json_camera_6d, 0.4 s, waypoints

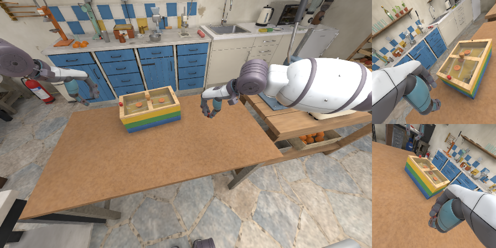R 112 -53 604, 0 64 76, -73 -53 44, 6, tips 22 43 154, 30 68 154, 5 71 156. L -439 -118 567, 0 65 76, -18 75 -64, 36, tips 21 -30 153, 29 -86 154, 6 -86 154. Base. Head -12 50. Camera 599, 0 -64 -77
{"right": {"position": [0.112, -0.053, 0.604], "rotation": [-0.687, 0.555, -0.469, -0.726, -0.526, 0.442], "gripper": 0.006, "thumb": [0.022, 0.043, 0.154], "index": [0.030, 0.068, 0.154], "middle": [0.005, 0.071, 0.156]}, "left": {"position": [-0.439, -0.118, 0.567], "rotation": [0.983, 0.141, -0.116, -0.182, 0.750, -0.636], "gripper": 0.036, "thumb": [0.021, -0.030, 0.153], "index": [0.029, -0.086, 0.154], "middle": [0.006, -0.086, 0.154]}, "base": [0.000, 0.000, 0.000], "head": [-0.209, 0.873]}

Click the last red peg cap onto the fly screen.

{"right": {"position": [0.053, -0.117, 0.624], "rotation": [-0.707, 0.544, -0.452, -0.707, -0.546, 0.449], "gripper": 0.000, "thumb": [0.021, 0.055, 0.150], "index": [0.030, 0.063, 0.152], "middle": [0.006, 0.065, 0.153]}, "left": {"position": [-0.439, -0.118, 0.567], "rotation": [0.983, 0.140, -0.117, -0.183, 0.751, -0.635], "gripper": 0.036, "thumb": [0.021, -0.030, 0.153], "index": [0.029, -0.086, 0.154], "middle": [0.006, -0.086, 0.154]}, "base": [0.000, 0.000, 0.000], "head": [-0.208, 0.873]}
